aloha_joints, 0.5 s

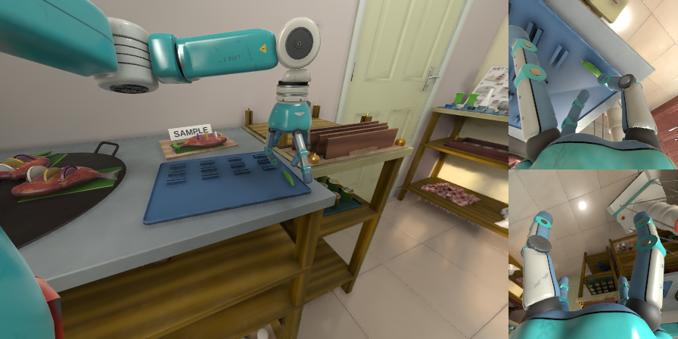R joints 66 98 -28 123 121 -110 -38, 302 -379 313, 0 0 -100, 0 100 0, 126, tips 0 -73 123, 72 0 123, 0 72 123, -72 0 123. L joints 59 50 -53 98 -106 96 17, 478 245 48, 0 0 -100, 80 -60 0, 21, tips 0 18 123, 93 0 111, 0 -17 123, -96 0 109. Torso joints 420. Base. Head 40 27. Camera 147 59 221, 68 57 -45, 64 -77 0
[1.026, 0.876, -0.918, 1.709, -1.845, 1.673, 0.305, 0.17, 0.000, 0.018, 0.123, 0.093, 0.000, 0.111, 0.000, -0.017, 0.123, -0.096, 0.000, 0.109, 1.157, 1.711, -0.481, 2.145, 2.119, -1.919, -0.669, 1.00, 0.000, -0.073, 0.123, 0.072, 0.000, 0.123, 0.000, 0.072, 0.123, -0.072, 0.000, 0.123, 0.420, 0.000, 0.000, 0.000, 0.698, 0.471]

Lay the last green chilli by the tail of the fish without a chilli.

[1.028, 0.844, -0.943, 1.669, -1.865, 1.648, 0.236, 0.17, 0.000, 0.018, 0.123, 0.096, 0.000, 0.108, 0.000, -0.018, 0.123, -0.096, 0.000, 0.109, 1.157, 1.711, -0.481, 2.145, 2.120, -1.920, -0.669, 1.00, 0.000, -0.073, 0.123, 0.072, 0.000, 0.123, 0.000, 0.072, 0.123, -0.072, 0.000, 0.123, 0.420, 0.000, 0.000, 0.000, 0.698, 0.471]
